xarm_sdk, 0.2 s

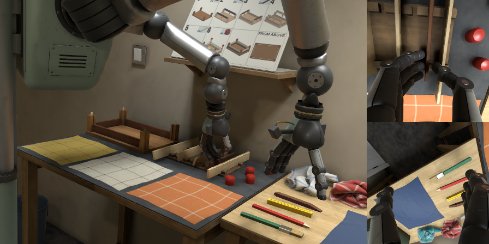R 508 -381 167, 0 0 -100, 0 100 0, 126, tips 0 -75 145, 23 74 147, 0 74 147, -23 74 147. L 602 79 64, 22 11 -97, 43 -91 -1, 13, tips 0 16 145, 23 -15 146, 0 -14 146, -23 -15 147. Base. Camera -138 -969 480, 48 85 -24, 88 -47 9
right.set_servo_cartesian([508.0, -381.2, 167.3, 179.9, -0.1, 180.0])
right.set_gripper_position(850)
right.move_thumb(0.0, -75.3, 145.1)
right.move_index(23.0, 73.6, 146.7)
right.move_middle(0.0, 73.6, 146.7)
right.move_ring(-23.0, 73.6, 146.7)
left.set_servo_cartesian([602.0, 78.9, 64.1, -179.7, -14.1, 25.1])
left.set_gripper_position(86)
left.move_thumb(0.0, 16.0, 144.9)
left.move_index(23.0, -14.6, 146.2)
left.move_middle(0.0, -14.4, 146.2)
left.move_ring(-23.0, -14.6, 146.6)
base.move(0.0, 0.0, 0.0)

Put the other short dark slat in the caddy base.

right.set_servo_cartesian([508.0, -381.2, 167.2, 179.9, -0.1, 180.0])
left.set_servo_cartesian([601.3, 79.7, 58.2, -179.9, -14.5, 25.1])
left.move_thumb(0.0, 16.6, 144.4)
left.move_index(23.0, -14.7, 146.2)
left.move_middle(0.0, -14.5, 146.2)
left.move_ring(-23.0, -14.0, 145.7)
base.move(0.0, -0.1, 0.0)
